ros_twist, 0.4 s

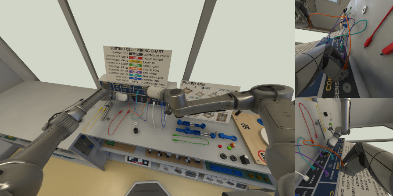R 633 -49 1063, 78 -4 -63, 21 96 20, 0, tips 17 40 134, 18 60 136, 7 48 68, -11 46 60. L 781 136 863, 61 -39 -69, 35 91 -20, 10, tips 16 -34 132, 16 -74 135, 7 -47 73, -11 -45 67. Base. Camera 137 -3 1500, 72 -2 -69, -3 -100 0

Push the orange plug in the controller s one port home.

right_twist: {linear: {x: 0.001, y: 0.000, z: -0.001}, angular: {x: 0.00, y: 0.00, z: 0.00}}
right_gripper: {position: 0.000}
right_thumb: {thumb_x: 0.000, thumb_y: 0.000, thumb_z: 0.000}
right_index: {index_x: 0.000, index_y: 0.000, index_z: 0.000}
right_middle: {middle_x: 0.000, middle_y: 0.000, middle_z: 0.000}
right_ring: {ring_x: 0.000, ring_y: 0.000, ring_z: 0.000}
left_twist: {linear: {x: -0.012, y: 0.001, z: -0.001}, angular: {x: 0.02, y: 0.04, z: 0.21}}
left_gripper: {position: 0.031}
left_thumb: {thumb_x: -0.003, thumb_y: 0.015, thumb_z: 0.000}
left_index: {index_x: 0.000, index_y: 0.002, index_z: 0.000}
left_middle: {middle_x: 0.000, middle_y: 0.000, middle_z: 0.002}
left_ring: {ring_x: 0.000, ring_y: 0.003, ring_z: 0.004}
cmd_vel: {linear: {x: -0.001, y: 0.000}, angular: {z: 0.001}}
